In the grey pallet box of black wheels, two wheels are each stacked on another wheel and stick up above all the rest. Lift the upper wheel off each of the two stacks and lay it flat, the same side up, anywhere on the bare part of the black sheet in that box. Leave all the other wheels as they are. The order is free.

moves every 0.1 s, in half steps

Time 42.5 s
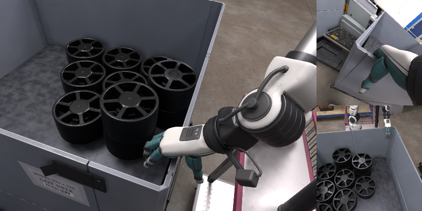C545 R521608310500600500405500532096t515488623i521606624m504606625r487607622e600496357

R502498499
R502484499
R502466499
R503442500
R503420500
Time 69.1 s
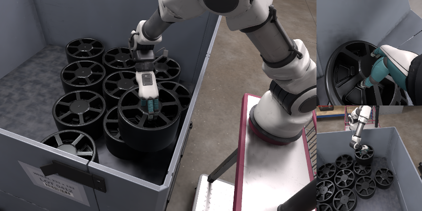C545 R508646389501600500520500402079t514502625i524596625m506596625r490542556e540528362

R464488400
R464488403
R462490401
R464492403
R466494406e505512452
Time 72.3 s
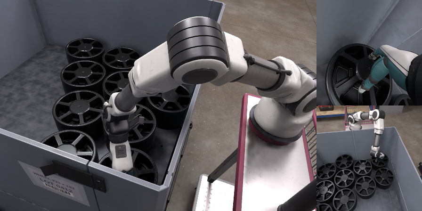C545 R491682346500600500520500402096t515488623i524607624m506607626r490540564e527554341

R500422500e530450493
R503412500e534442500
R502404499e538438502
R500404500e540442503
R502408499e540446503
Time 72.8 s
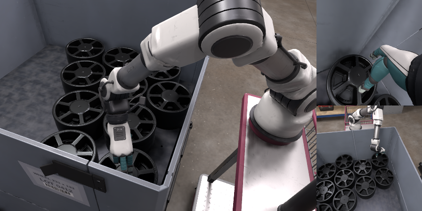C545 R491658346500600500520500402096t515488623i523605625m506607626r490540566e537538341

R503414500
R502424499
R500436500
R502448499
R502460499
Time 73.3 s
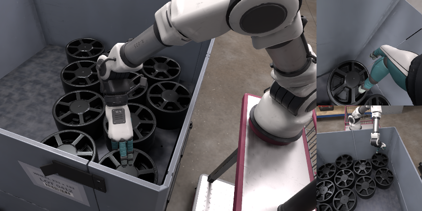C545 R491640346500600500520500402096t515488623i523605625m506607626r490540566e546527343

R502478499
hold
hold
R503496500
hold
hold
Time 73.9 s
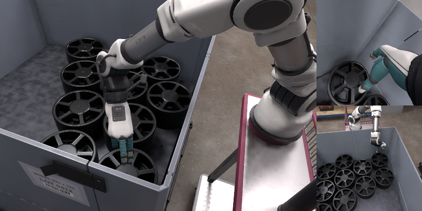C545 R491639346500600500520500402096t515488623i523605625m506607626r490540566e548525343

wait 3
R500498500
hold
R502498499
hold
hold
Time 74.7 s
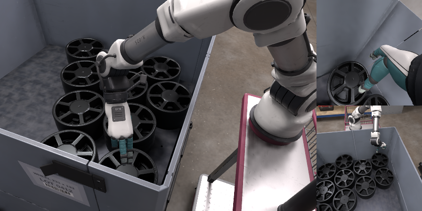C545 R491639346500600500520500402096t515488623i523605625m506607626r490540566e547526343

hold
hold
hold
hold
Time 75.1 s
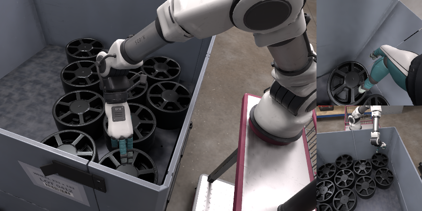C545 R491639346500600500520500402096t515488623i523605625m506607626r490540566e547526343

hold
hold
hold
hold
hold
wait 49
done
